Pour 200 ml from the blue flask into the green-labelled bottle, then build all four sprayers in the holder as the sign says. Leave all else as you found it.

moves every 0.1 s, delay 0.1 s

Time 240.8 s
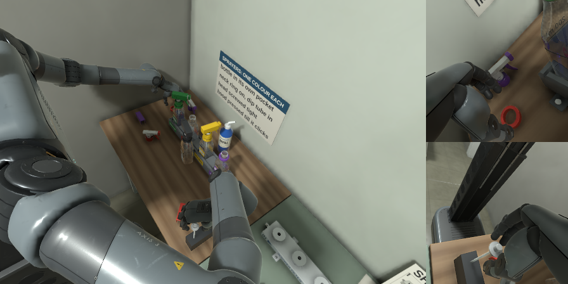C550 R501686316501600500401501515035t517521624i526572625m506573625r485572621e508582251 L462713492502600501407502464057t517490623i527416625m506416624r484416621e377633428

R499506500t500501500i500499500
hold
Rm500499500
Rt500502500i500497500m500497500r500497500
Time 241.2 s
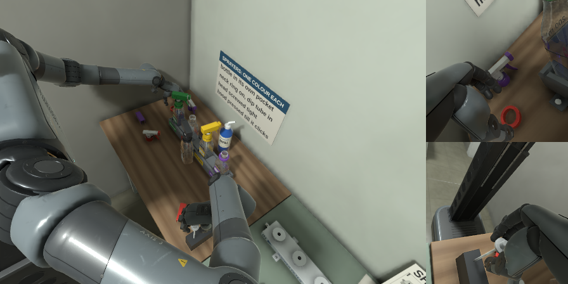C550 R501689316501600500401501515028t517525624i526569625m506571624r485570621e509584252 L462713492502600501407502464057t517490623i527416625m506416624r484416621e377633428

Rt500505500i499495500m500495500r500495500
Ri499495500m500495500r500495500
Rt500504500i499495500m500495500r500494500
Rt500504500i500496500m500495500
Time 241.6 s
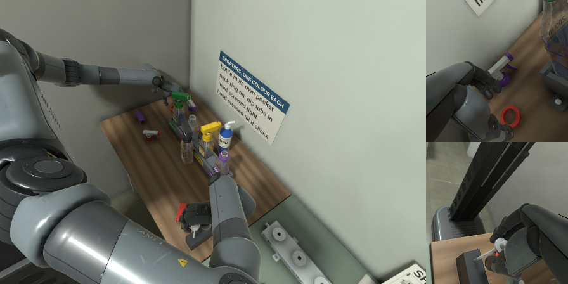C550 R501689316501600500401501515021t517528624i525565625m506566625r486566621e509584252 L462713492502600501407502464057t517490623i527416625m506416624r484416621e377633428

Rt500503499i500498499m500499499
Rt500507498i500495498m500498499
Rt500501500i500499500m500500501
Rt500503499i500498500m500498500
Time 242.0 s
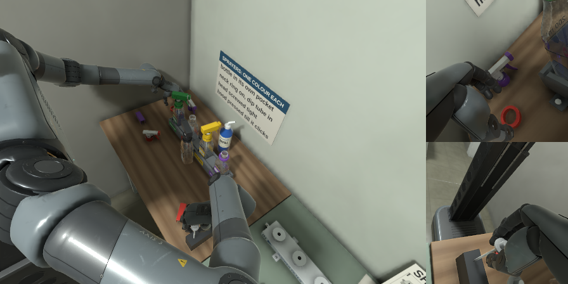C550 R501689316501600500401501515012t517533623i525560624m506563624r486562621e509583252 L462713492502600501407502464057t517490623i527416625m506416624r484416621e377633428

Rt501507498i500496499m500497499
Rt500498501i500501501m500499500
Rt500499500i500501500
Rt500503499i500498499m500499500r500497500
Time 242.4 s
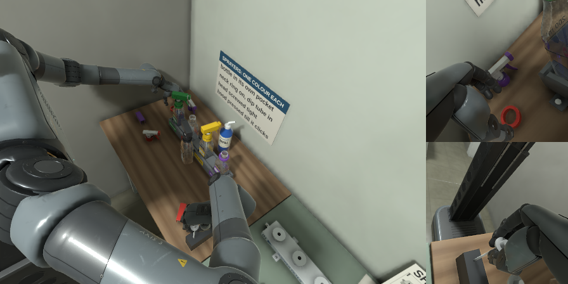C550 R501689316501600500401501515005t517537622i524558624m506560624r486562621e509583252 L462713492502600501407502464057t517490623i527416625m506416624r484416621e377633428

Rt500497501i500502500m500501500r500499500
hold
R500498500m500501500r500501500
R500488500
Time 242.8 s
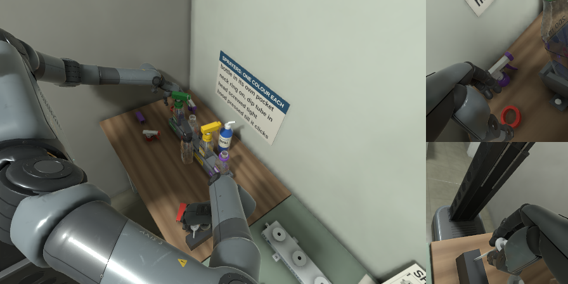C550 R501689316501600500401501515010t517534623i525560624m506561624r486560621e509583252 L462713492502600501407502464057t517490623i527416625m506416624r484416621e377633428

R500475500
R500462502
R502454506500501500500e493476491
R507456519500503500500e499481502
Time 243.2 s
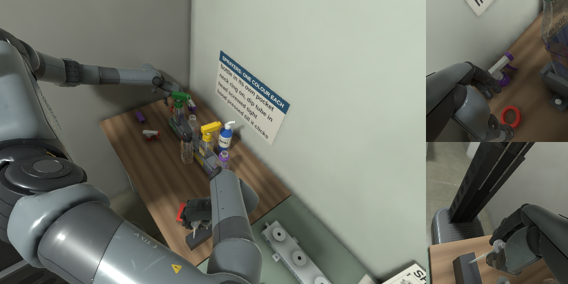C550 R501679317501600500401501515012t517532624i525561624m506561624r486561621e507578249 L462713492502600501407502464057t517490623i527416625m506416624r484416621e377633428

R512462534500504501500
R515470542499505501500
R516473545499505500500
R515474546500505500500 L500500500
